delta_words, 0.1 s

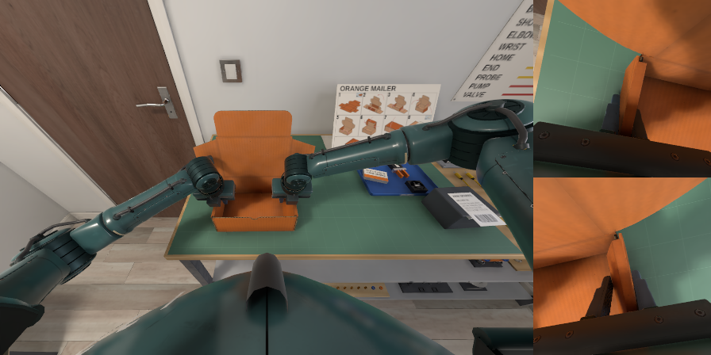R 71 478 376, -1 94 33, 100 1 2, 30. L -150 482 372, -1 94 33, 100 0 1, 9. Base. Head 0 45. Camera 1354, 0 71 71, 100 0 0

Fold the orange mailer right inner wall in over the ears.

R right 9 down 3 away 2 cw 1 tipright 1 close 29 L left 1 down 13 near 1 tipaway 0 close 9 B500500500
